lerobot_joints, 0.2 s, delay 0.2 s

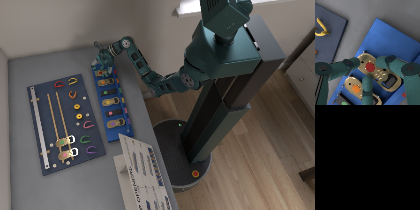R joints 60 25 100 52 -85 132, 441 -350 55, 39 0 -92, -92 -6 -39, 32, tips 0 -23 152, 21 12 153, -22 12 153. Torso joints 579. Base. Camera 419 488 1135, -19 -46 -87, -97 24 9
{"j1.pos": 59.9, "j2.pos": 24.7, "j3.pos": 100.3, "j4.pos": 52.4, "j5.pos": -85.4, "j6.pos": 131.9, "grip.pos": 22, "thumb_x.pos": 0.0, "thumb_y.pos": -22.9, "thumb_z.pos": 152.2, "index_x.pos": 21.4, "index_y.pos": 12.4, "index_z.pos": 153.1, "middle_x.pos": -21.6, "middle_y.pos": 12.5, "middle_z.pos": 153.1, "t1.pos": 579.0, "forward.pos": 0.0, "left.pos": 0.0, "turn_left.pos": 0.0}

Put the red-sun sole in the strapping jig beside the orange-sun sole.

{"j1.pos": 59.9, "j2.pos": 24.5, "j3.pos": 99.8, "j4.pos": 52.5, "j5.pos": -84.9, "j6.pos": 131.3, "grip.pos": 24, "thumb_x.pos": 0.0, "thumb_y.pos": -32.6, "thumb_z.pos": 152.7, "index_x.pos": 20.6, "index_y.pos": 11.7, "index_z.pos": 147.6, "middle_x.pos": -20.2, "middle_y.pos": 11.5, "middle_z.pos": 147.7, "t1.pos": 579.0, "forward.pos": 0.0, "left.pos": 0.0, "turn_left.pos": 0.0}
